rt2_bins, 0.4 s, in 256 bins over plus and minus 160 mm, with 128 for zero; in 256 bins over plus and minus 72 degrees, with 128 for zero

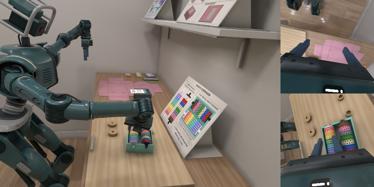R 549 -298 95, -7 62 -78, 97 -15 -21, 33. L 288 331 293, 0 0 -100, 0 100 0, 110. Base. Camera 414 -1104 581, 17 92 -36, 99 -16 7

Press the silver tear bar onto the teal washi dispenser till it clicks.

0 63 133 135 99 124 139 181 128 128 128 128 128 128 0 128 128 128
